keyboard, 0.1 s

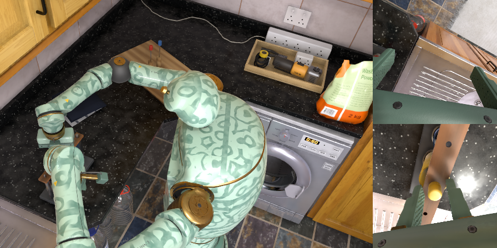R -346 1089 789, 0 100 1, 99 0 14, 32. L -227 960 526, 0 100 0, -13 0 -99, 110. Base. Camera 1256, 7 75 66, 100 -9 0

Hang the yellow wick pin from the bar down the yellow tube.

R> r7 w1
